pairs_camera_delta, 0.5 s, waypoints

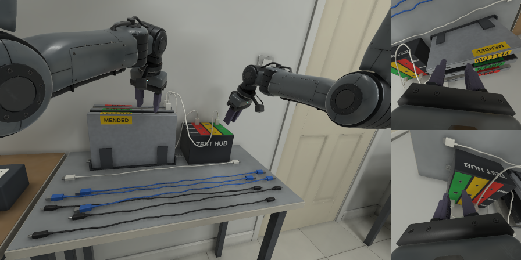R 146 -44 791, -30 70 65, -74 26 -62, 29. L -155 -83 619, -20 70 69, -95 -30 3, 46. Base. Camera 405, 10 -93 -35

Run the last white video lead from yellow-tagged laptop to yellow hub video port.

R: position x=+48 y=+57 z=-24 rotation rx=-3.0 ry=-27.7 rz=-7.9 | L: position x=-128 y=+88 z=-51 rotation rx=-16.3 ry=+22.3 rz=+10.3 | base forward=+0 left=+0 turn_left=+0.0
